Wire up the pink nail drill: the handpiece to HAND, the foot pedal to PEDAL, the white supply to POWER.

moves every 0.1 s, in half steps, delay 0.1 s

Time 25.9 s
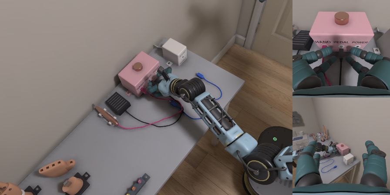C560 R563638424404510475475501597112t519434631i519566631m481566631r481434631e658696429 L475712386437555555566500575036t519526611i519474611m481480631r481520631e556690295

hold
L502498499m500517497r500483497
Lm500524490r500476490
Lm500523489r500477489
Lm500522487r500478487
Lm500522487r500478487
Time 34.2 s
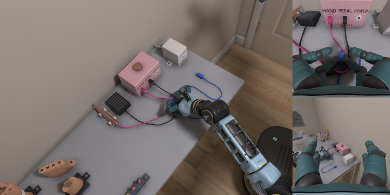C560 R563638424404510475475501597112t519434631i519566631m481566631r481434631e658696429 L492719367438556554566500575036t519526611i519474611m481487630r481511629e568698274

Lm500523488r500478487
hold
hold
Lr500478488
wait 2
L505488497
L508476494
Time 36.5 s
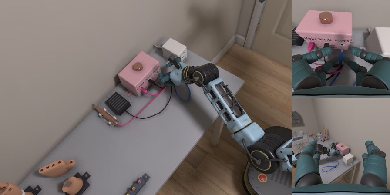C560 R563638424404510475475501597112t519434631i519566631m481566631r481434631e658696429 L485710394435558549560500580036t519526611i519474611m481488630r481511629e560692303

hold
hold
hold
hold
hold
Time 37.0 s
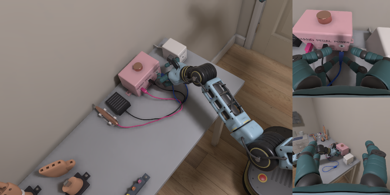C560 R563638424404510475475501597112t519434631i519566631m481566631r481434631e658696429 L484711395435558549560500580036t519526611i519474611m481488630r481511629e560691304

hold
L494498501500498500500
L488498505e489486512
L485498511
L485498511
L488500509
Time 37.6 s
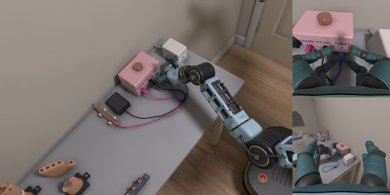C560 R563638424404510475475501597112t519434631i519566631m481566631r481434631e658696429 L482711396434558548559500580036t519526611i519474611m481488630r481511629e559689306

L488498509
L488500509
L485502511
L485502513
L485502513
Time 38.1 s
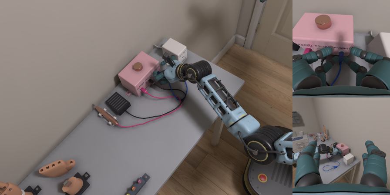C560 R564638424404509475475501597112t519434631i519566631m481566631r481434631e658696429 L480711398434558548560501580036t519526611i519474611m481488630r481511629e558687309

hold
hold
hold
hold
L494502501502500500500
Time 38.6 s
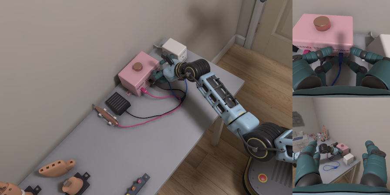C560 R564638424404509475475500597112t519434631i519566631m481566631r481434631e658696429 L479711399435559548560500580036t519526611i519474611m481487630r481510628e557686310

L497502497
L499500496
L501500494
L501500494
hold
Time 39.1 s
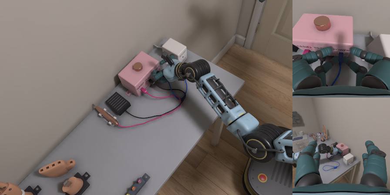C560 R563638424404510475475501597112t519434631i519566631m481566631r481434631e658696429 L479711399435558548560500580036t519526611i519474611m481487630r481510628e558687309

hold
hold
Lm500491500r500512499
Lm500486499r500511497
L501500496
Lm500492500r500509500
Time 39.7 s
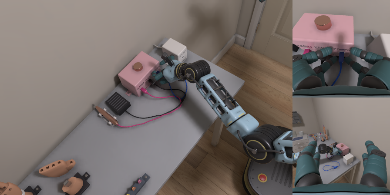C560 R563638424404510475475501597112t519434631i519566631m481566631r481434631e658696429 L479711399435558548559500580036t519526611i519474611m481479629r481518627e558687309

Lm500501501r500503503
Lm500505501r500500504
Lm500505501r500497503
Lr500497502
Lm500502501
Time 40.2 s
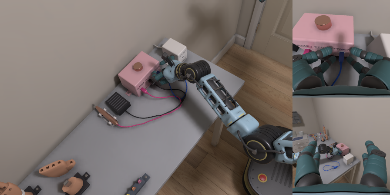C560 R563638424404510475475501597112t519434631i519566631m481566631r481434631e658696429 L479711399435558548560500580036t519526611i519474611m481479630r481521630e558687308

Lr500499501
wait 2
L508490492
L516480485500502500500
L529468474500504500500
L542462469500506500500
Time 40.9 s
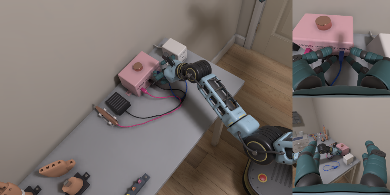C560 R563638424404510475475501597112t519434631i519566631m481566631r481434631e658696429 L480710398435558549560500580036t519526611i519474611m481480631r481520631e558688307

L564468472500508502500e512526458
L583478479501508502500e520530458
L606492488502510500500e532534460
L619500491502510500500e541536466
L625504494500510500500e544536469
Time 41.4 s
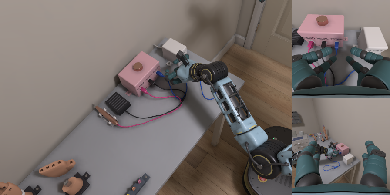C560 R563638424404510475475501597112t519434631i519566631m481566631r481434631e658696429 L495704393437557553564500577036t519526611i519474611m481480631r481520631e562694298

L620504496500510502500e543532473
L606504496500510500500e538526480
L587504496500508500500e533518483
L564502497e523512489
L546502496500504500500
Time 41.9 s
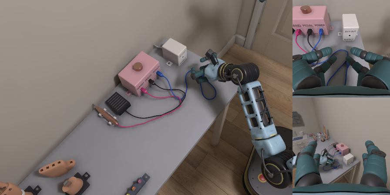C560 R563638424404510475475501597112t519434631i519566631m481566631r481434631e658696429 L519705393441557557569500572036t519526611i519474611m481480631r481520631e571701293

L525500498
hold
hold
hold
L506508499502506500500
L514518501502512500500
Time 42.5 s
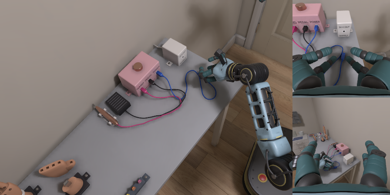C560 R563638424404510475475501597112t519434631i519566631m481566631r481434631e658696429 L525705393442557558571501571036t519526611i519474611m481480631r481520631e573702292

L521534505502522500500
L525542506500528498500
L521544505500526498500
L513540505500520500500
L501534504502512500500
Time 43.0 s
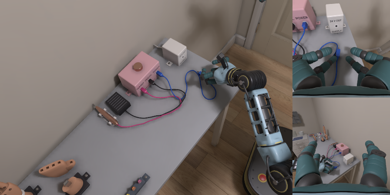C560 R563638424404510475475501597112t519434631i519566631m481566631r481434631e658696429 L529712395451556566580500559036t519526611i519474611m481480631r481520631e573702287

L493528503
L485520503
L481512502
L478506505
L480504506
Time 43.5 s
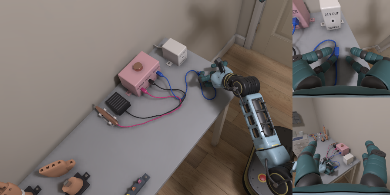C560 R563638424404510475475501597112t519434631i519566631m481566631r481434631e658696429 L528718396454556569583500555036t519526611i519474611m481480631r481520631e573702286

L482502508
L482500506500500500500
L489500504
hold
hold
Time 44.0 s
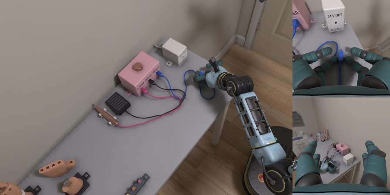C560 R563638424404510475475501597112t519434631i519566631m481566631r481434631e658696429 L524719398455556569583500555036t519526611i519474611m481481631r481520631e571701288

hold
Lm500518496r500482496
Lm500524490r500476490
Lm500523489r500477489
L500498498m500523488r500477488
Lm500523488r500477488
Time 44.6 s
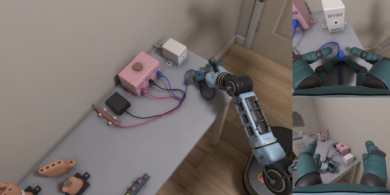C560 R563638424404510475475501597112t519434631i519566631m481566631r481434631e658696429 L523719398455556569583500555036t519526611i519474611m481489630r481512629e571701288

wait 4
L500488500500498500500e491496504
L500476502500496500500
L497458505500494500500
L496448509500492500500
L490450518500484500500
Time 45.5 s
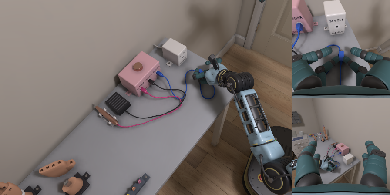C560 R563638424404510475475501597112t519434631i519566631m481566631r481434631e658696429 L523715399453556568582500557036t519526611i519474611m481489630r481512629e569700289

L483462529500476500500
L477482538502468500500
L471496543501466502500
L470504542501474502500
L471508536500484502500
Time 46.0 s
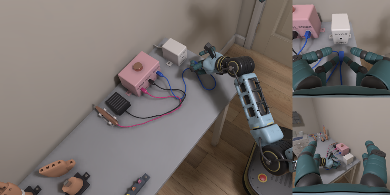C560 R563638424404510475475501597112t519434631i519566631m481566631r481434631e658696429 L517709406440556558569500572036t519526611i519474611m481489630r481512629e571699302

L475508527500492500500e492482535
L479506518500494500500
L488504509
hold
hold
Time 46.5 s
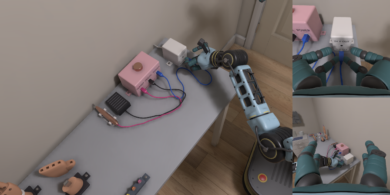C560 R563638424404510475475501597112t519434631i519566631m481566631r481434631e658696429 L512711411437556554565500576036t519526611i519474611m481489630r481512629e570696310

hold
L495498503
L490496508500502500500
L487496511
L487498511
L488498509
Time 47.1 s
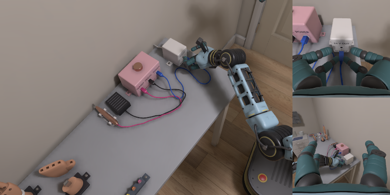C560 R563638424404510475475501597112t519434631i519566631m481566631r481434631e658696429 L511711413437556554565500576036t519526611i519474611m481489630r481512629e570694312

L488500509
L488500509
L485500511
L485502513
L483502512
